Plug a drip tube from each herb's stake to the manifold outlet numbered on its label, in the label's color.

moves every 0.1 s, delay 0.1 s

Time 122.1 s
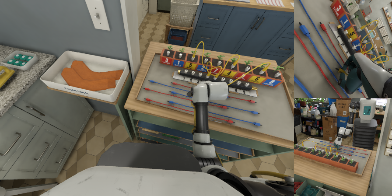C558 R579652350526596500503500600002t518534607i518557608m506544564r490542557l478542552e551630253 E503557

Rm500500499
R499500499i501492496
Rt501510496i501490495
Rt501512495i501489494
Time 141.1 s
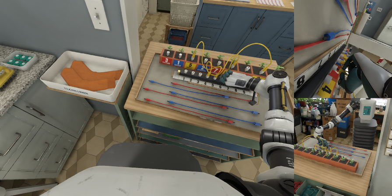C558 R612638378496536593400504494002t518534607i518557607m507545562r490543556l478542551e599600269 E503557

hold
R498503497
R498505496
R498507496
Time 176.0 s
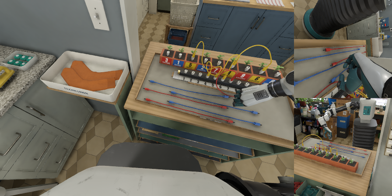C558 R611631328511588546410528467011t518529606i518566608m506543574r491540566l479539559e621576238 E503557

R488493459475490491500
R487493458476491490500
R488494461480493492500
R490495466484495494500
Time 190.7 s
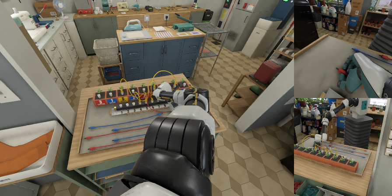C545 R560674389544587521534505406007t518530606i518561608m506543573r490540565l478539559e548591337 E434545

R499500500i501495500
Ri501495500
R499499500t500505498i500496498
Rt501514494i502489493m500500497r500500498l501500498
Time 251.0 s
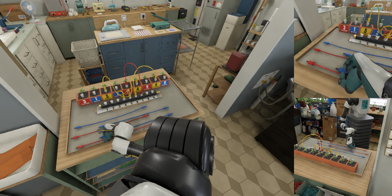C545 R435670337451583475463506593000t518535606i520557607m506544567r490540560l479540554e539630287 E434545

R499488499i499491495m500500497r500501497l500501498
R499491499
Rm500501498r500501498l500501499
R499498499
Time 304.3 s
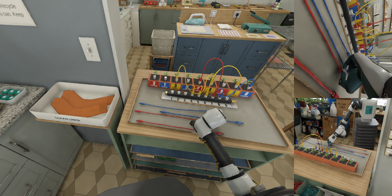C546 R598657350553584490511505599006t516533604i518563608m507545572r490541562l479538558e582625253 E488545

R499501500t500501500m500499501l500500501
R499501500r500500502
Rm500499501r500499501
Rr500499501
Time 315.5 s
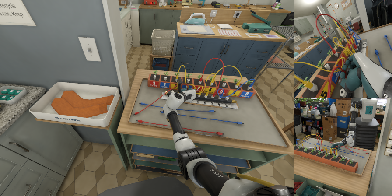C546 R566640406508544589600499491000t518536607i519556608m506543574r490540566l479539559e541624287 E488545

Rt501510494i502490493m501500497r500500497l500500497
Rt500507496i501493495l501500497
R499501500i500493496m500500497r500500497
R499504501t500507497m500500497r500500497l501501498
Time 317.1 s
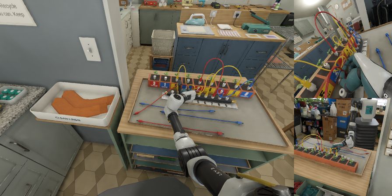C546 R566642408509543590600498491000t519537605i519553607m507545563r490542556l478542551e541623289 E488545

hold
hold
R498499498r500501500
R498498498t500509496i502492495m500500502r500500501l500499501
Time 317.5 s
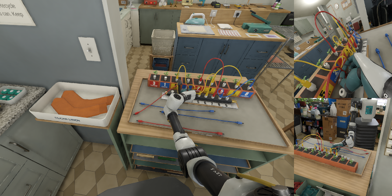C546 R566642407509544589600499491000t519537605i519554607m507545563r490542556l478542551e541623288 E488545

R498498498t499499501i500503499m500499504r500498506l501499503
R499497497t498493502i498510500m500499509r500498505l501498507
R499496492t499491502i497511500m500501507r500499508l501498506
R498496486t499491502i498509501m500500506
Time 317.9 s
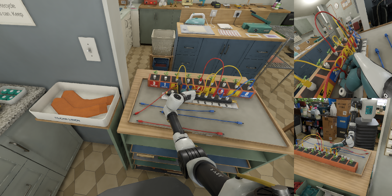C546 R566642406508544589600499491003t518533606i519560607m507543569r490541561l479540556e541623287 E488545

R497494479500499499500t499496500i499503501m500500504r500500504l500500502
R496491474499496499500t500500499
R493490468497488497500l500500501
R490489464494481495500
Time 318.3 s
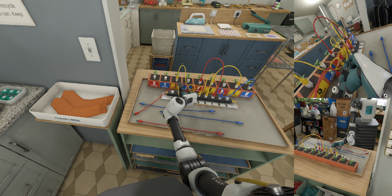C546 R564640396504545589600498496011t517528607i517565608m507544574r490540566l479539559e542628278 E488545

R488489464493478494500
R485489467493476494500
R484490470493475493500
R483490471493476493500
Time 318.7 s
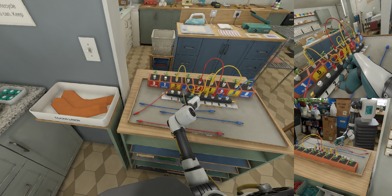C546 R558636382479555581595491530011t518529606i517565608m507544575r490540566l478539559e548634260 E488545

R482491470493476494500
R480491470493476494500
R481491470494479494500
R483492474495484496500
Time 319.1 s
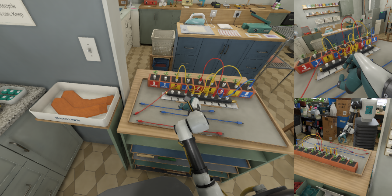C546 R549633368459565564577487563011t518529606i517565608m507544575r490540566l478539559e556634248 E488545

R489495485497490498500
hold
hold
hold
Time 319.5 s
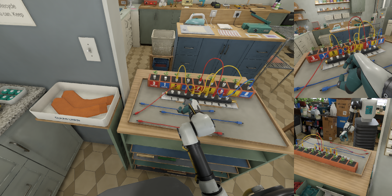C546 R545632362454569556568487572011t518529606i517565608m507544575r490540566l478539559e560634244 E488545

hold
hold
R499500500
hold
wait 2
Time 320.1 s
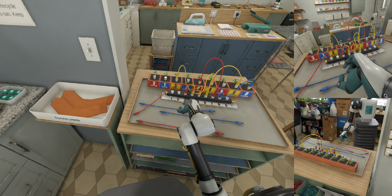C546 R546632362454569556568488572011t518529606i517565608m507544575r490540566l478539559e560634244 E488545

B500500504
B500500515
B501500531
B501499546
R499499501 B501499557
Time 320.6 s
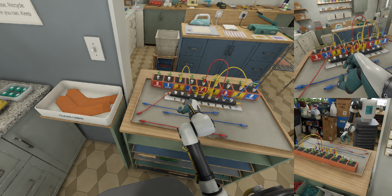C546 R546632362454569556568488572011t518529606i517565608m507544575r490540566l478539559e560634245 E488545

B501499564
B502500567
B502500567
B501499562
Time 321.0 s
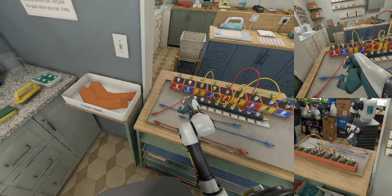C546 R546632362454569556569488572011t518529606i517565608m507544575r490540566l478539559e560634244 E488545

B501499553
B501500540
B500500525
hold
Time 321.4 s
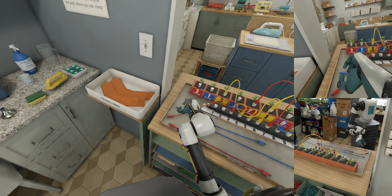C546 R546632362454569556569488572011t518529606i517565608m507544575r490540566l478539559e560634243 E488545

hold
hold
hold
hold
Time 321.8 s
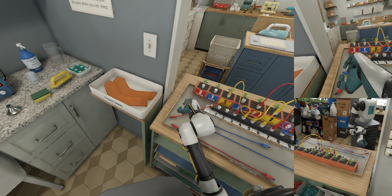C546 R546632362454569556569488572011t518529606i517565608m507544575r490540566l478539559e560634244 E488545

hold
E490500
E466500
E433500
E402500
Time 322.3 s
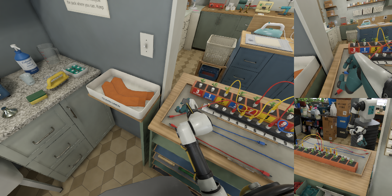C546 R540632364451569554565488575011t518529606i517565608m507544575r490540566l478539559e560634246 E486545

E380500
E372500
E380500
E403500
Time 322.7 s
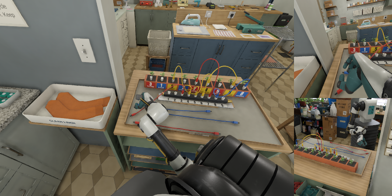C546 R484632370434569531531488594011t518529606i517565608m507544575r490540566l478539559e549634269 E463545

E437500
hold
hold
hold
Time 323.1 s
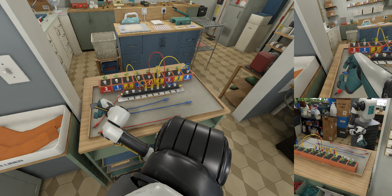C545 R430632352427569502491488599011t518529606i517565608m507544575r490540566l478539559e529634286 E439545

hold
hold
hold
R496506496500489496500
R493513494500478491500
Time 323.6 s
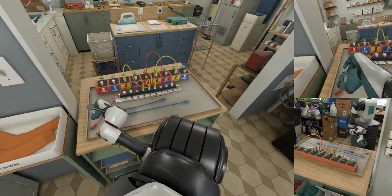C545 R428632351427569501489488599011t518529606i517565608m507544575r490540566l478539559e528634286 E438545

R493515495500474489500
R493513496500474490500
R494512496500474490500
R494512495500473489500
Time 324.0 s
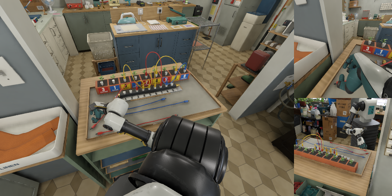C545 R425640348444579475450492586011t518529606i517565608m507544575r490540566l478539559e533629300 E438545

R495514496500473489500
R496515497499475490500
R497517499500481493500
R498517499500488495500
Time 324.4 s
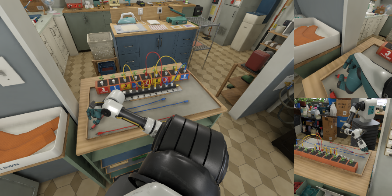C545 R425646346468585459423502564011t518529606i517565608m507544575r490540566l478539559e528624313 E438545

R500511498
hold
R500499499500499500500
R500498499
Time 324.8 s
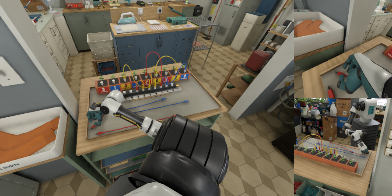C545 R425652346476586455417505555011t518529606i517565608m507544575r490540566l478539559e525624313 E438545

hold
R500500499
R500506497499501501500
R500513495497501503500
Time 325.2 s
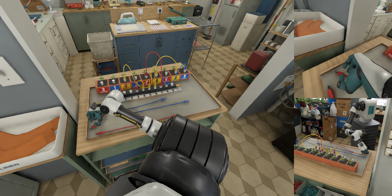C545 R425652346476586455416505554011t518529606i517565608m507544575r490540566l478539559e525624313 E438545

R500514496497500503500
R500511498498500501500
R500508499
R499505499
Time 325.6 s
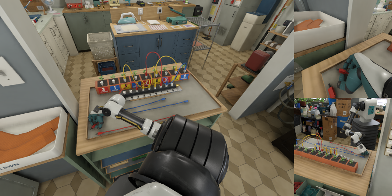C545 R425657345474584452416505555011t518529606i517565608m507544575r490540566l478539559e526625312 E438545

R499502499
R500501498
hold
hold
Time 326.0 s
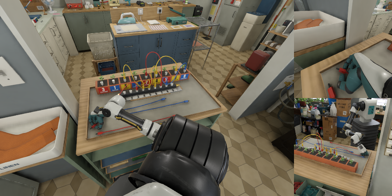C545 R424659345473584452417505555011t518529606i517565608m507544575r490540566l478539559e525625311 E438545

Rt500504500i501495500
hold
Rt500504500i501495500
Ri500495500
Rt500502500i500499500
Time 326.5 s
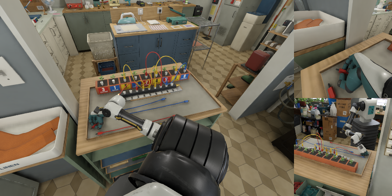C545 R425659345473584452417505555005t518532606i518561608m507544575r490540566l478539559e525625311 E438545

Rt500502498i500495497m500500499r500500499
Rt501512494i502487493m500500497r500500497l500500498
Rt502519488i504480487l501500497
R500499498t503522487i505480487m500500497r500500497
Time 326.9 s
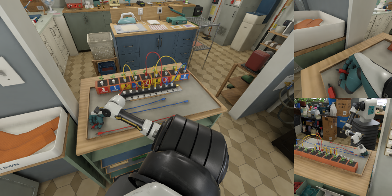C545 R425659345473584452417505555002t517533606i518558607m507544573r490540565l478539559e525625311 E438545

R500495498m500500497r500500497l501501497
R500491499m500500497r500500497
R500489499t502518489i503484490m500500497r500500497l500500498
R500487499t502513493i503487493m500500497r500500497l500500498
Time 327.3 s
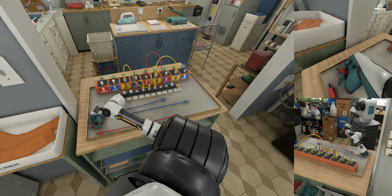C545 R425658345474584452417505555001t518534606i519557607m507544570r490540562l479540555e526625311 E438545

R500487499t501509495i502490495m500500497l500500498
R500487499m500500497r500501497l500501498
R500487499m500500497l500501498
R500490499
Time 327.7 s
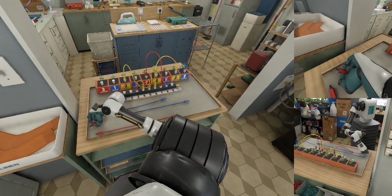C545 R425653345474584452417505555001t518534606i519557607m507544566r490541558l479540553e526624313 E438545

Rm500501498r499501499l500501499
hold
R499498499
Rr500501499
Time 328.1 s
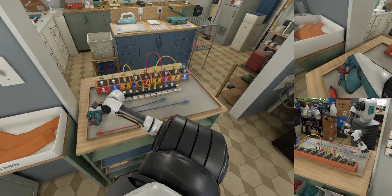C545 R425650345474584452417505555002t518534606i519557607m507545563r490542557l478542551e527623314 E438545

R500492502503499500500
R501480508509497499500
R501473516516494498500
R501476522522493498500
